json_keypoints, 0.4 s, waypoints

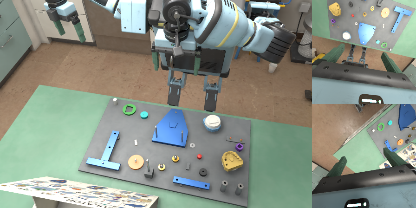R 307 -424 1242, 7 14 -99, 40 91 15, 110. L 432 -15 1262, 0 0 -100, 0 -100 0, 110. Base. Camera 1042 96 1843, -61 -18 -77, -23 97 -5
{"right": {"points": [298.6, -440.5, 1360.1, 280.8, -483.0, 1231.7, 332.4, -365.3, 1251.4]}, "left": {"points": [432.0, -15.8, 1381.8, 432.1, -80.4, 1261.6, 431.8, 49.6, 1262.0]}, "base": [0.0, 0.0, 0.000]}

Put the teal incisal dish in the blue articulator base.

{"right": {"points": [300.0, -483.3, 1310.3, 272.7, -503.8, 1178.2, 346.9, -402.3, 1211.1]}, "left": {"points": [431.8, -15.8, 1382.6, 431.9, -80.4, 1262.3, 431.6, 49.6, 1262.8]}, "base": [0.1, 0.0, 0.000]}
